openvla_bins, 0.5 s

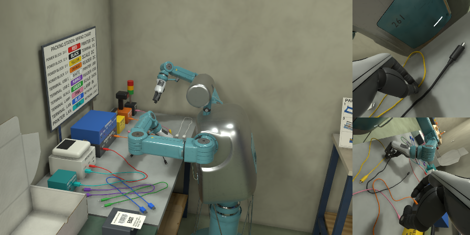R -121 -92 2166, -29 86 42, -20 38 -90, 12, tips 18 28 106, 17 66 108, 6 43 74. L -55 185 1993, -5 87 49, -100 -1 -7, 0, tips 13 -42 124, 17 -50 125, 7 -45 63. Base. Camera 974, 4 -92 -40

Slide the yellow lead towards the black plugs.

128 128 128 128 128 128 33 128 128 128 128 128 128 128 128 128 127 130 121 128 128 128 0 128 128 128 128 128 128 128 128 128 128 128 128
